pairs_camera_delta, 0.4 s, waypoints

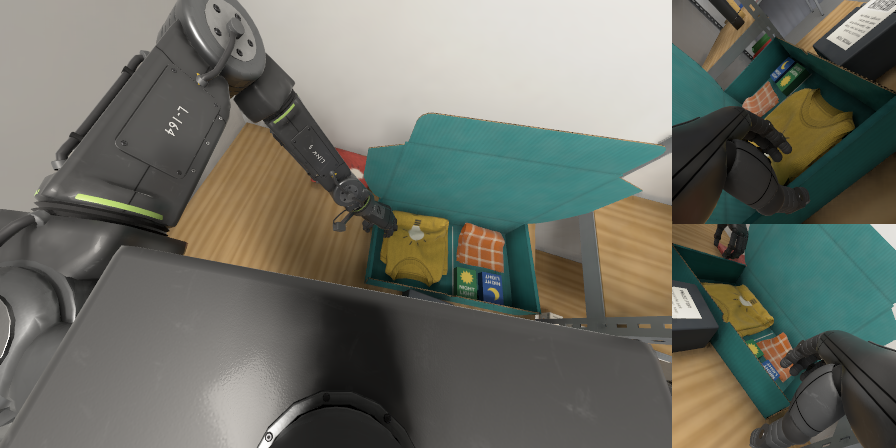R 435 279 426, -2 24 97, -13 -96 23, 66, tips 13 0 104, 18 78 106, 3 78 105, -11 78 102, -24 80 90. L 113 21 621, 4 42 91, -97 -19 13, 37, tips 12 -15 105, 17 -64 106, 3 -64 105, -11 -65 102, -23 -66 92. Base. Camera 1490, 0 -41 -91

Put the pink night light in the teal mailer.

R: position x=+0 y=+0 z=+0 grip=+1 thumb thumb_x=+0 thumb_y=+0 thumb_z=+0 index index_x=+0 index_y=+0 index_z=+0 middle middle_x=+0 middle_y=-1 middle_z=+0 ring ring_x=+0 ring_y=+0 ring_z=+0 little little_x=+0 little_y=+0 little_z=+0 | L: position x=+0 y=+5 z=+11 grip=-6 thumb thumb_x=+1 thumb_y=-6 thumb_z=-1 index index_x=+0 index_y=+3 index_z=-1 middle middle_x=+0 middle_y=+1 middle_z=-1 ring ring_x=+0 ring_y=+2 ring_z=+0 little little_x=+0 little_y=+2 little_z=+0 | base forward=+0 left=+0 turn_left=+0.0
